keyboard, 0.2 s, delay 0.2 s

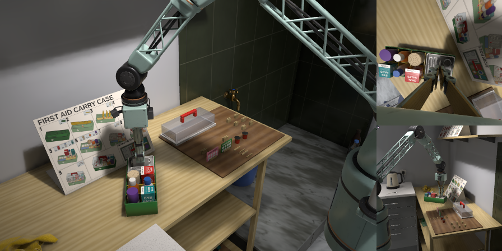R -188 741 982, 0 100 0, -12 0 99, 4. Camera 847, 0 52 85, 100 0 0

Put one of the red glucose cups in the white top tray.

> r10 z14
